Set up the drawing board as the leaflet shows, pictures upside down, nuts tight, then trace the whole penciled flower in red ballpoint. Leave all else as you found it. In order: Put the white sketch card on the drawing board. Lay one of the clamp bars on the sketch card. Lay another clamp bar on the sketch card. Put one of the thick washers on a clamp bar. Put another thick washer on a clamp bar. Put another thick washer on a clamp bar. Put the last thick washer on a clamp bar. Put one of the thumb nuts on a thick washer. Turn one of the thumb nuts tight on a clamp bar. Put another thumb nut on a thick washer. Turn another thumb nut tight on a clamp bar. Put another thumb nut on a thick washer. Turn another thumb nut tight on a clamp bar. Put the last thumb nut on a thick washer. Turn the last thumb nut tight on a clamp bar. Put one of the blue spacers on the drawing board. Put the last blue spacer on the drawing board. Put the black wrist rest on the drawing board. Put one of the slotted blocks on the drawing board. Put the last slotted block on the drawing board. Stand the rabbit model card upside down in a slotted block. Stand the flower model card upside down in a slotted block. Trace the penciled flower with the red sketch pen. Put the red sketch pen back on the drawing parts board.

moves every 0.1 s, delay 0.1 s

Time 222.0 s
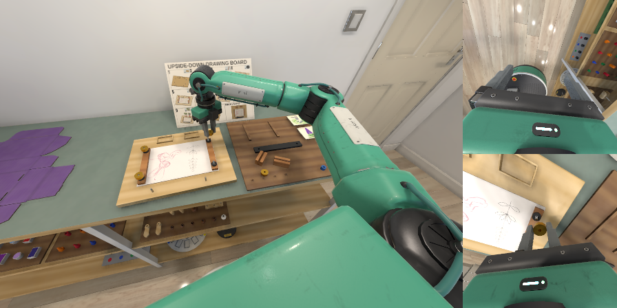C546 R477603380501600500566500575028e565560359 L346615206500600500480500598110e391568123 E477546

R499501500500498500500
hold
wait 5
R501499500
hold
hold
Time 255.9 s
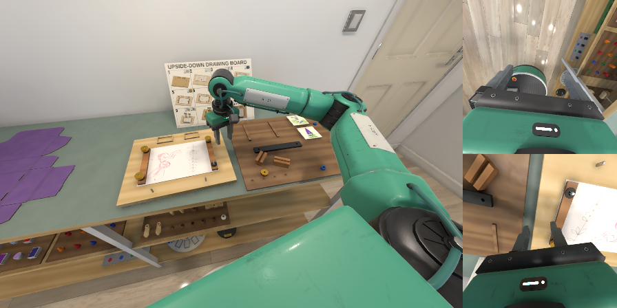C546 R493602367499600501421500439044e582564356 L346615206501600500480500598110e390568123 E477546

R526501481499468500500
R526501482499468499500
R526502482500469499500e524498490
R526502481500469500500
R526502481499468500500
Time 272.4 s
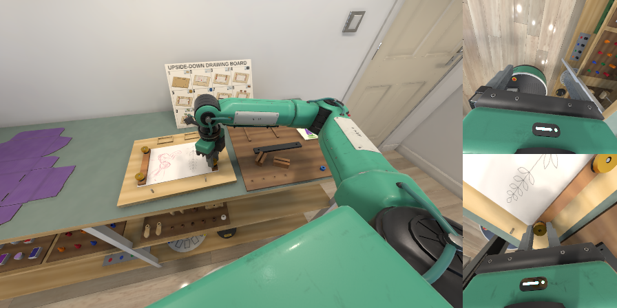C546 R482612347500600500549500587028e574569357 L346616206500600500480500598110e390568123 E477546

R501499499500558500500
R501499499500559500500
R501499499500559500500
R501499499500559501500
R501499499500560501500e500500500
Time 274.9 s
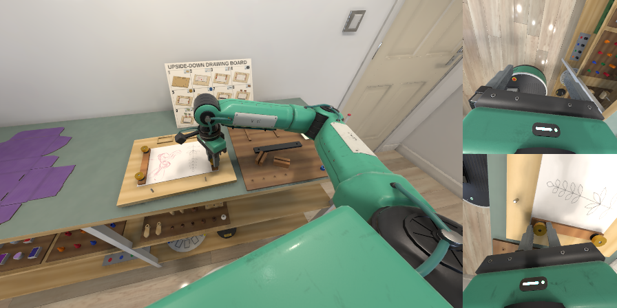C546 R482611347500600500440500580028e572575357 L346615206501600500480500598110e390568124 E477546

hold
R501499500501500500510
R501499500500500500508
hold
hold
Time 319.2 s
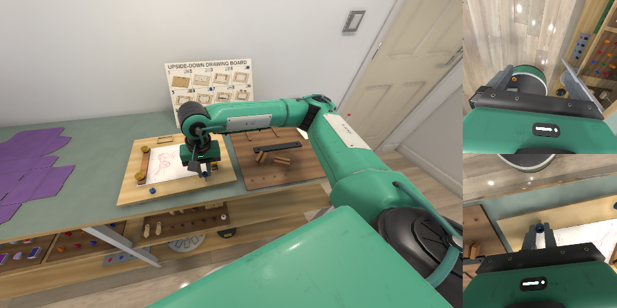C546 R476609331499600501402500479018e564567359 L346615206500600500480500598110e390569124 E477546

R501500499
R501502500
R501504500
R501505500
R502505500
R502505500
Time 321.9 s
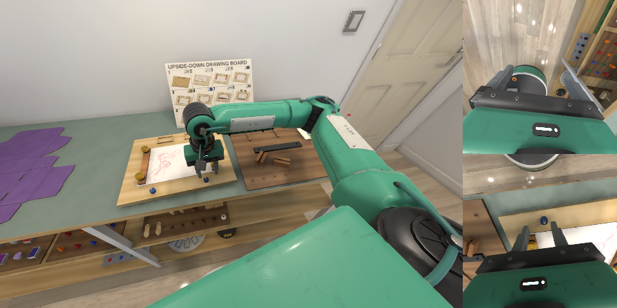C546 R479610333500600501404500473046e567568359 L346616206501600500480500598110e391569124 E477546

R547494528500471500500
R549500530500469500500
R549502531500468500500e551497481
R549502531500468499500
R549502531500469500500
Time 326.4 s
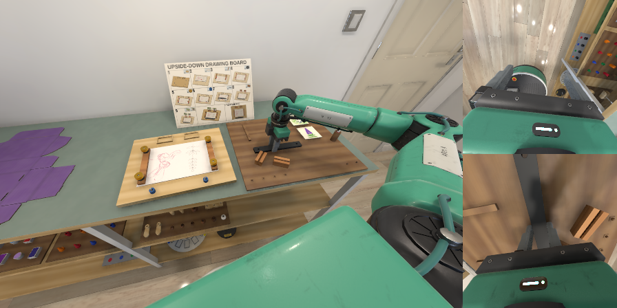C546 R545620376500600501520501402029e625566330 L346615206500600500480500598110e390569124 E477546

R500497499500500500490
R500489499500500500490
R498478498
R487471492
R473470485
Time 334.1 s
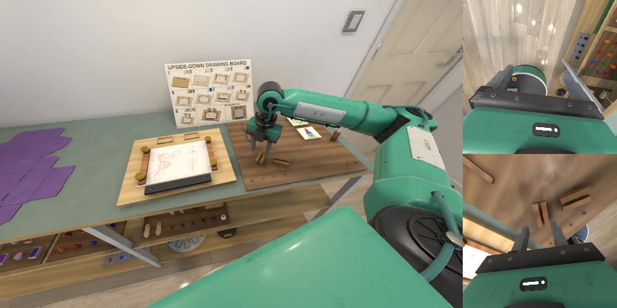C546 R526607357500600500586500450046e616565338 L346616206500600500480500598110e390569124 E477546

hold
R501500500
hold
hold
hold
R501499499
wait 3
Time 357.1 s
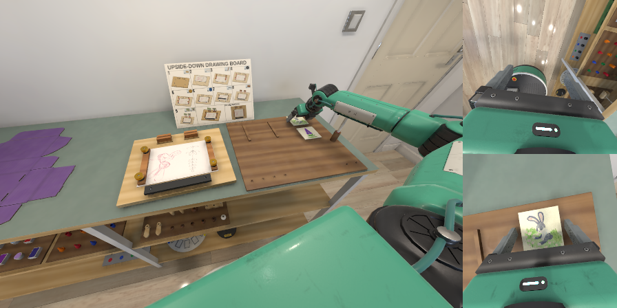C546 R587618430490585552598500520101e635564319 L346616206500600500480500598110e390569124 E477546

R500499499500500500460
R500498499500500500460
R500498499500500500490
R500497499500500500490
R500489499500500500490
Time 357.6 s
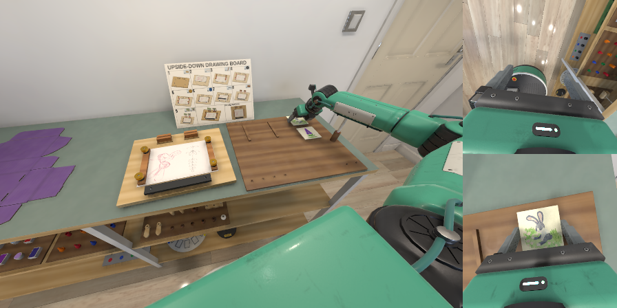C546 R587619430490585552598500520086e635564319 L346616206500600500480500598110e390569124 E477546

R499478499500500501500
R494465498500502502500
R487457496500506504500
R472461492501513508500
R458472489501519513500
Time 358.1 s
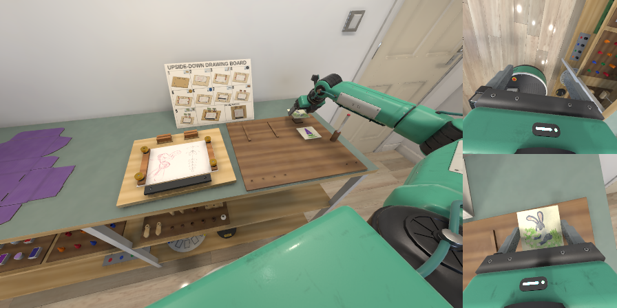C546 R585606429489584553599503516086e635563319 L346616206500600500480500598110e390569124 E477546

R450485487501522516500
R447494486500523517500e491498513
R446498485500523518500
R446497485501523519500
R445499485500523520500
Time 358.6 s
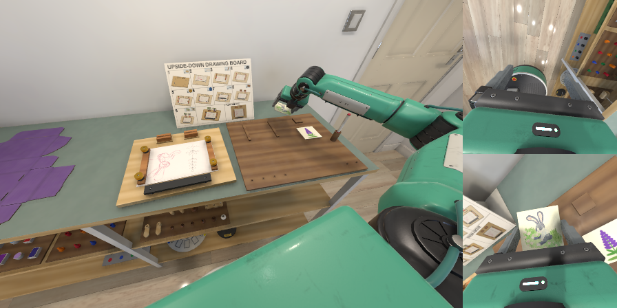C546 R559597423488580558593530478086e630562325 L346615206500600500480500598110e390569124 E477546

R446499485500523520500
R446499485500523520500
R446499485500522520500
R446498486500522520500
R446498485500521521500
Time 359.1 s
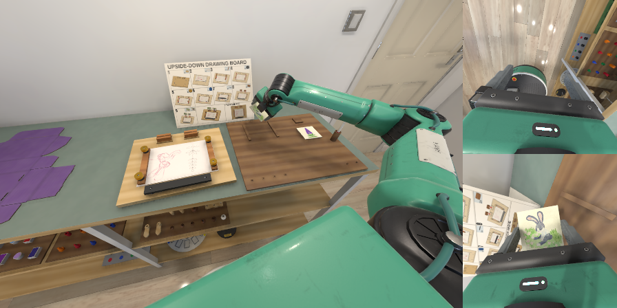C546 R530597415485575564559559445086e619565336 L346615206500600500480500598110e390569124 E477546

R446498485500521521500e466510523
R447498485499521522500e461510523
R447498485499521522500
R446499485499521522500
R446498485500520522500
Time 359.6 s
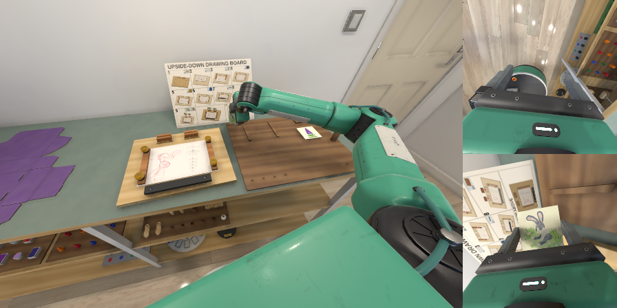C546 R501597408483570570508572431086e600572348 L346615206500600500480500598110e390569124 E477546

R447499485499519522500
R447498485499519523500
R447498486499519523500
R446498485499519524500
R447499485499518524500e447509504
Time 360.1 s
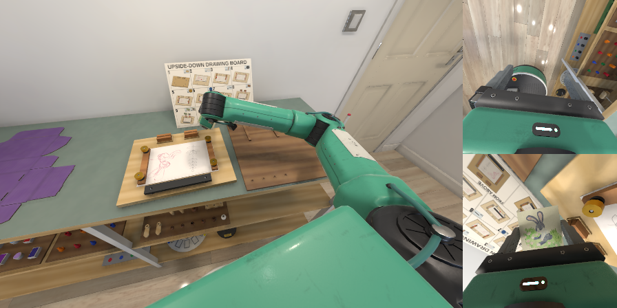C546 R472596400481563575455562436086e572582355 L346615206500600500480500598110e390569123 E477546

R447498485499518524500e448495504
R448497485499517524500e451483504
R448498485498516524500e451479502
R450498486498516524500e452479499
R454499486498514523500e454482496
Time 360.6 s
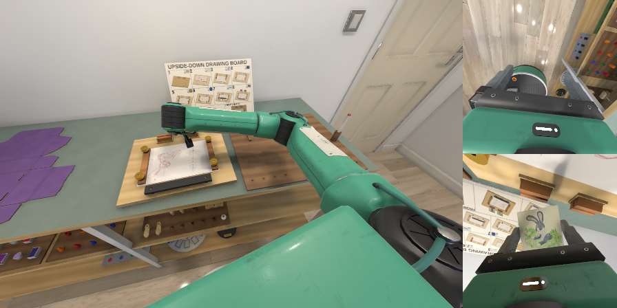C546 R443596393480557580416532456086e545579357 L346615206500600500480500598110e391569124 E477546

R460500488499512520500e459485494
R471503491499509515500e470486495
R481504494499506510500e479489496
R492502497e490494498
Re496499499
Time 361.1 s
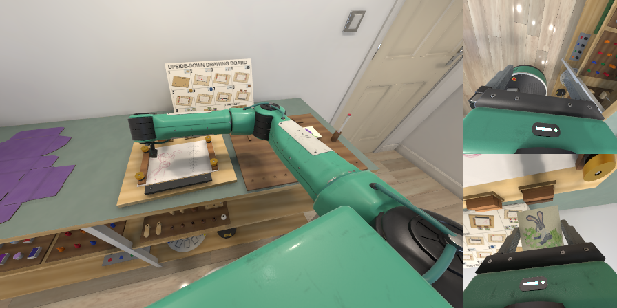C546 R424597388479552583403502474086e527571355 L346615206500600500480500598110e391569124 E477546

hold
hold
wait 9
R502499500
hold
hold
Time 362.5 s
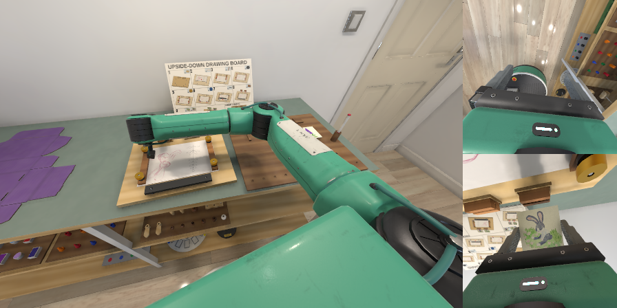C546 R423598388479552583403501475086e527571355 L346615206500600500480500598110e391569123 E477546

hold
R501500499e499497500
R501502500e498495500
R501503500e501492501
R502504500e501492501
R502505500500499500500e501493501
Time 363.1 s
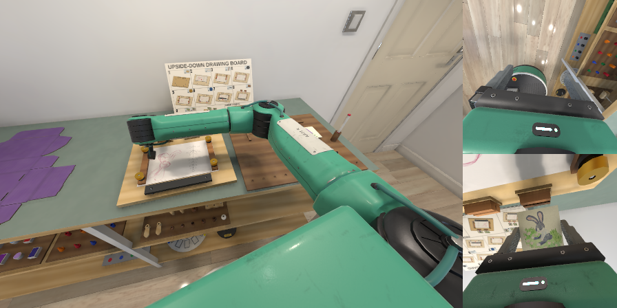C546 R423599388479552583403501475086e527569355 L346615206500600500480500598110e391569123 E477546

R501505500e498492500
R501504500e499493500
R501504499e496495499
R501505499e498497499 Le499500500
R501505499e499498500
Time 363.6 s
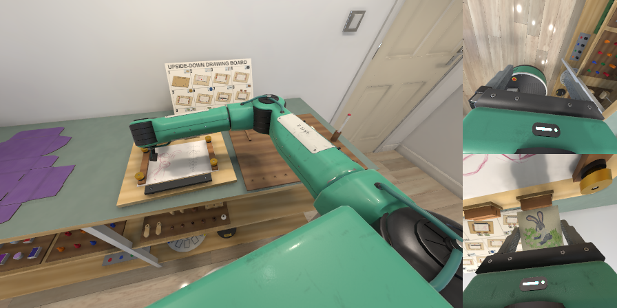C546 R423602388478552582404501474086e527566355 L346616206500600500480500598110e391569123 E477546

R502506499e498503500 Le498503502
R501503500
R501502500
hold
R501500499
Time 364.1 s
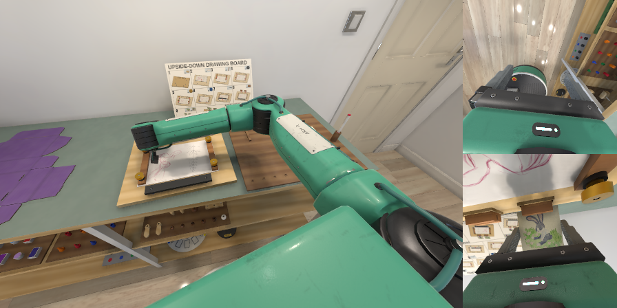C546 R423605388478552582404501474086e527566355 L346616206500600500480500598110e391569124 E477546

hold
hold
R502499500500500500511
hold
hold
hold
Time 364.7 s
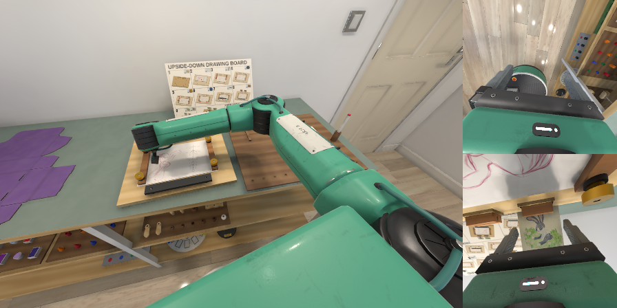C546 R424605388478552582404501474097e527566355 L346615206500600500480500598110e391569124 E477546

R502496495
R504491487
R508481484500500499500
R511469486500499498500
R522466493501495492504
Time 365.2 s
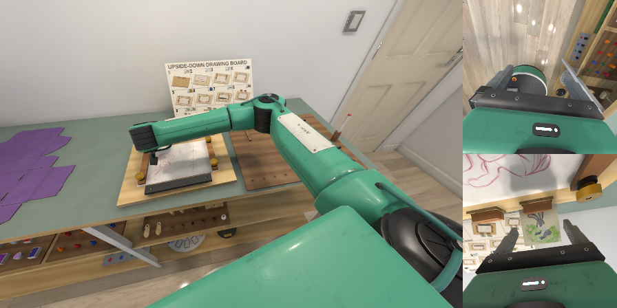C546 R425601384478552582404501474097e528564356 L346616206500600500480500598110e391569123 E477546

R538475500502490484500
R551487506502486478500
R557497508502484475500e552474505
R558503508502483475500
R558504507501483475500
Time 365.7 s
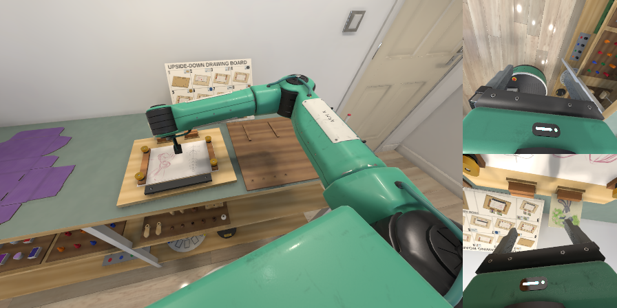C546 R445591384479556580415530456101e547551359 L346615206500600500480500598110e391569123 E477546

R558504507501483475500
R558504507502482475500e554484492
R557505507501482476500e554486489
R557504507501482477500e554487485
R557504507501481477500e554490482
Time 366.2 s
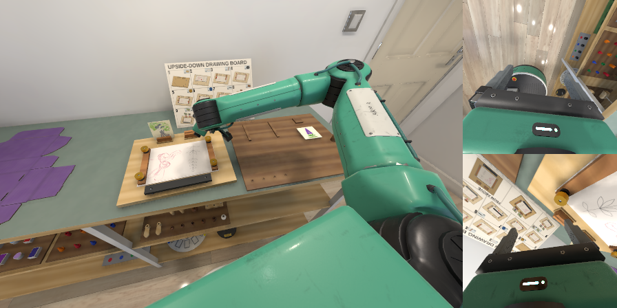C546 R475594388480563575455562436101e576542356 L346615206500600500480500598110e390569124 E477546

R557504507501481477500e553493479
R557504507501481477500e553495476
R557504507501480478500e551499473
R557503507501479478500e551502470
R558504507500479478500e548505468
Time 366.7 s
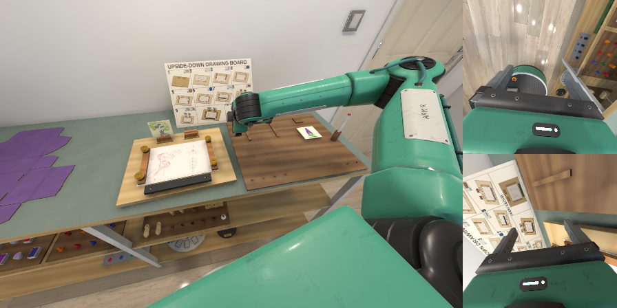C546 R505596391482569570508572431101e605539344 L346615206501600500480500598110e390569124 E477546

R558504507500479478500e543508467
R557503507501479479500
R557503507501479479500
R557504507500478479500
R557504507500477479500
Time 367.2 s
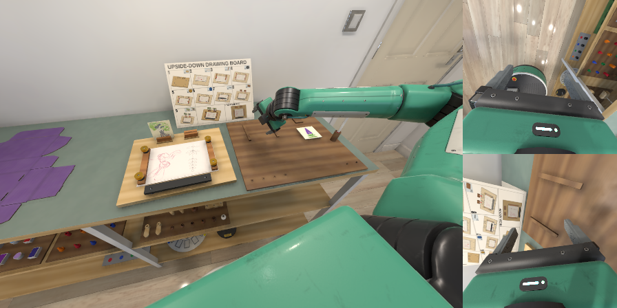C546 R534598395484575565559560446101e628545326 L346615206500600500480500598110e390569124 E477546

R557504506500477480500
R557503507500477481500
R556504507500477481500
R555504506500477481500
R555504506500477481500
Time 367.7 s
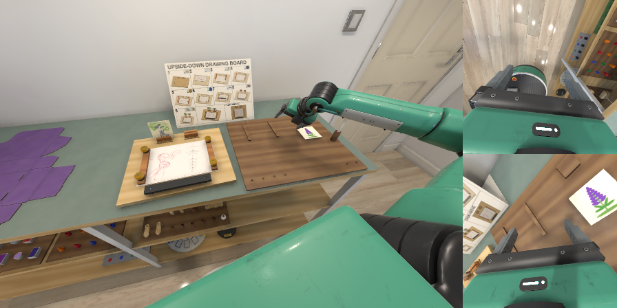C546 R564601399486580558592532479101e642557307 L346615206500600500480500598110e390569124 E477546

R552505506499478483500
R546507505499480485500
R536509503500484488500
R524512502500489492500
R513510501500494496500
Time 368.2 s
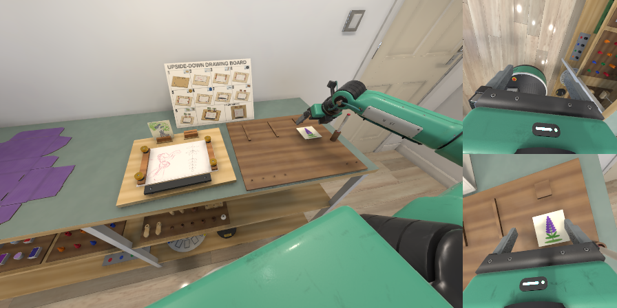C546 R588604402488584553599506513101e647564297 L346615206500600500480500598110e390569124 E477546

R505504500
hold
R500499499
hold
hold
hold
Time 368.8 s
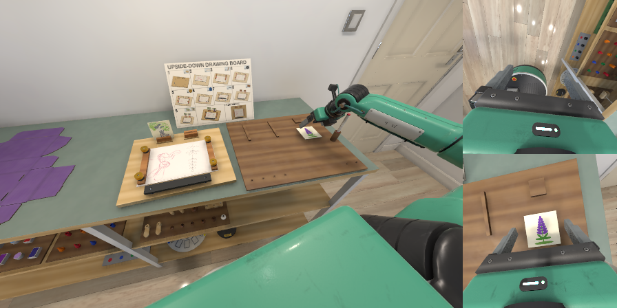C546 R593608403489585552598500520101e648565295 L346615206500600500480500598110e390569124 E477546

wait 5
R499499499
hold
hold
hold
R500506499
R499514499
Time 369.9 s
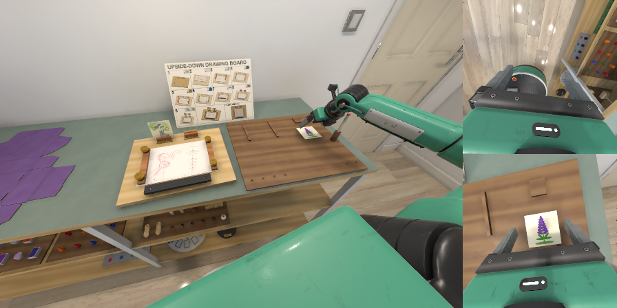C546 R593608403489585552598500520101e648565296 L346615206500600500480500598110e390569124 E477546

R499520499
R500521499
R500516499
R500510499
R500504499
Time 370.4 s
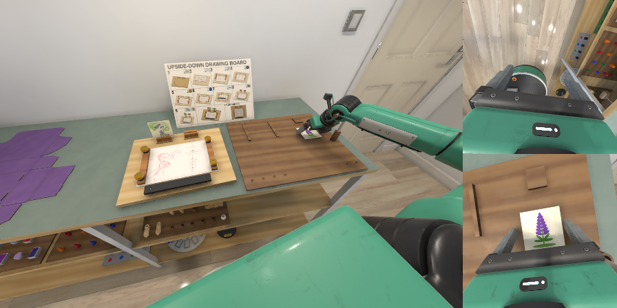C546 R592618403489585552598500520101e648564296 L346615206500600500480500598110e390569124 E477546

R500501499500500500460
R500499499500500500460
R500499499500500500460
R500499499500500500490
R500497499500500500490
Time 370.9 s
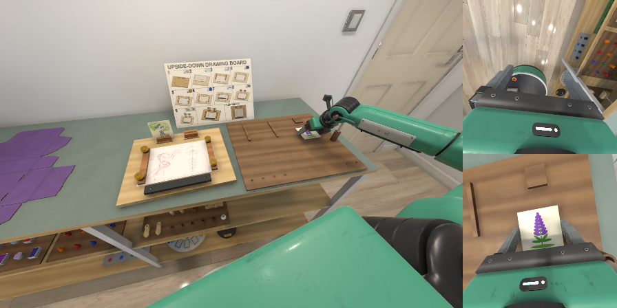C546 R592619403489585552598501520086e647564296 L346615206500600500480500598110e390569124 E477546

R500489499500500500490
R499479499
R495466499500503502500
R487458499500507505500
R473461498501514509500
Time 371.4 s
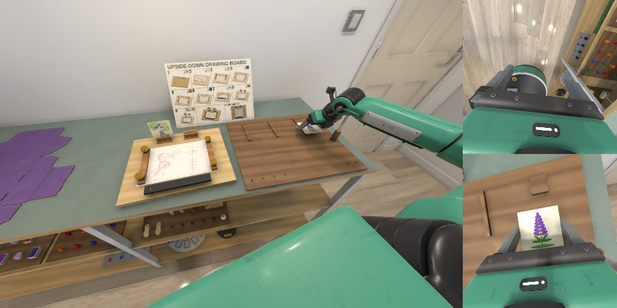C546 R591611402489585552598502519086e647564296 L346615206500600500480500598110e390569124 E477546

R460472497501520514500
R453484497501524517500
R451493498500525519500
R450497497500525520500
R450498496501525521500e485483526 Le500500499
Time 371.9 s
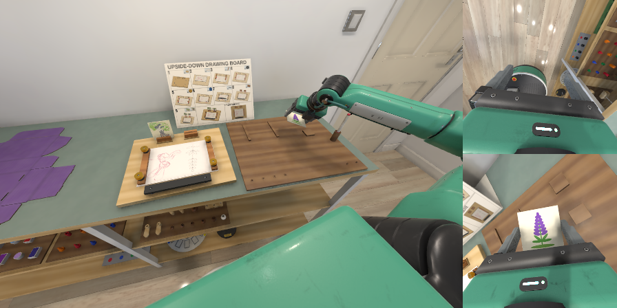C546 R568598402487581558593530479086e644559305 L346615206500600500480500598110e390569124 E477546

R450499496501525521500
R451498497500525521500
R451499496499524522500
R450498496500524522500
R450499496500523523500e470487532
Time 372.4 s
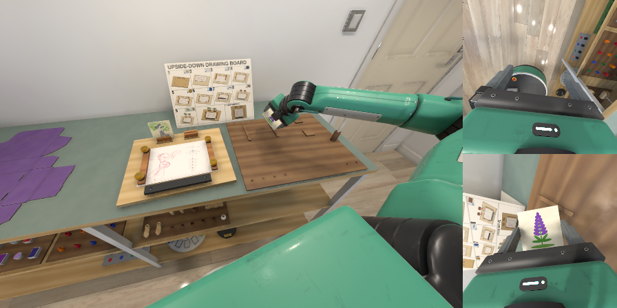C546 R542598400485575564557560443086e633550320 L346615206500600500480500598110e390569124 E477546

R451498497500523523500e469487531
R451498496500523523500e464491532
R450499496499522523500e461495532
R451499496499521524500e462499529
R451498496499521525500e459503528
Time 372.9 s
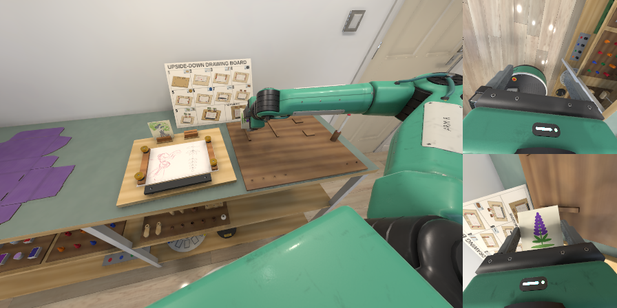C546 R515597399483569570501571430086e616545338 L346615206500600500480500598110e390569124 E477546

R451498496499521525500e457506527
R451498497499521525500e456506525
R451498497499521525500e454509523
R451498496499520525500e455511520
R451498496499519526500 Le500498499
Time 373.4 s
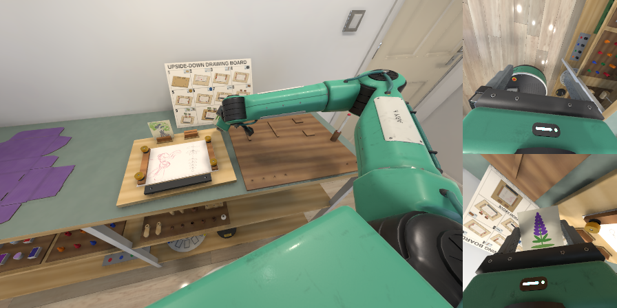C546 R488596397481563576445557439086e593547351 L346615206500600500480500598110e390569124 E477546

R451498496498519526500
R451498496498519527500
R453499496499518526500
R458500497499515524500
R464501497499512520500
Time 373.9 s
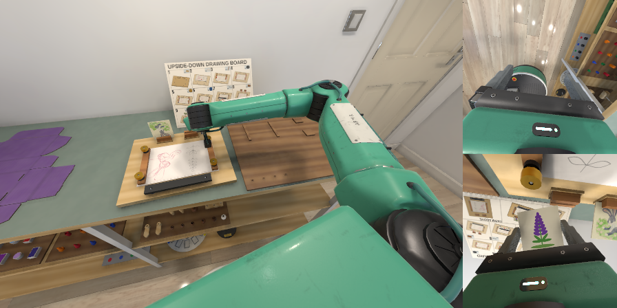C546 R462596395479556581409520463086e568556359 L346615206500600500480500598110e391568123 E477546

R475503498499509515500
R484503498499506510500
R493502499500503505500
hold
hold
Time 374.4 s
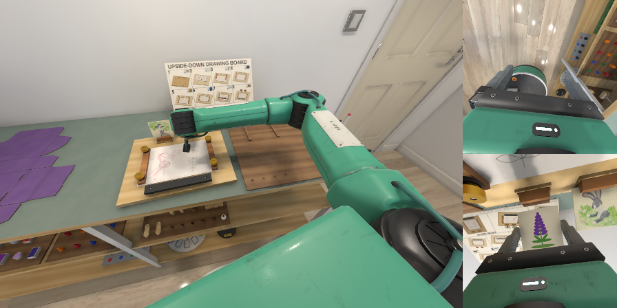C546 R452598395479553582403500475086e556564359 L346615206500600500480500598110e391568123 E477546

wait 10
R502499500
hold
hold
hold
R501500499e499498500
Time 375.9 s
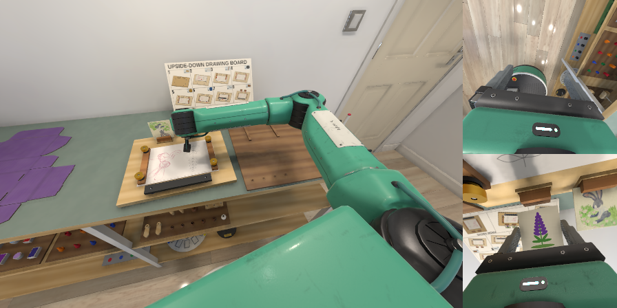C546 R452598395479553582403501474086e556564359 L346615206500600500480500598110e391568123 E477546

R502502499e499498500
R502504500
R501505500
R501505500
R501505500
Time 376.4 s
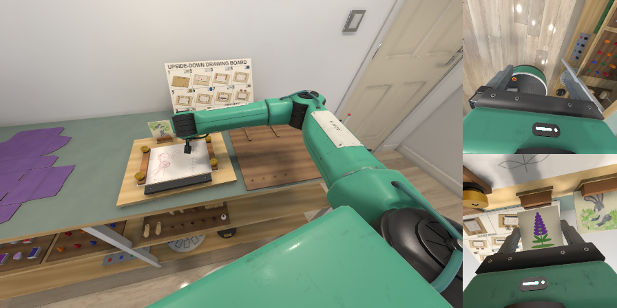C546 R452600395479553582403501475086e556564359 L346615206500600500480500598110e391568123 E477546

R501504500501501501500
R501504499
R501505499500500500500
R502505500
R502505500
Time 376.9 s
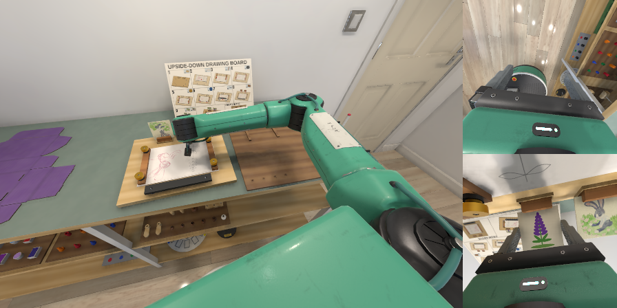C546 R452603395479552583403500475086e556566359 L346615206500600500480500598110e391568123 E477546

R501505499
R501504499
R501501500
R501499500
hold
hold
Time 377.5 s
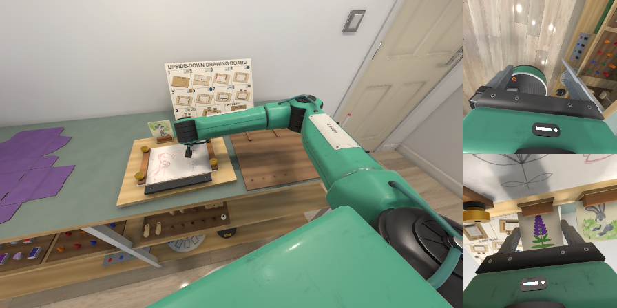C546 R452605395479552583403500475086e556567359 L346615206500600500480500598110e391568124 E477546

hold
hold
hold
R501499500500500500511
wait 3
R502498497
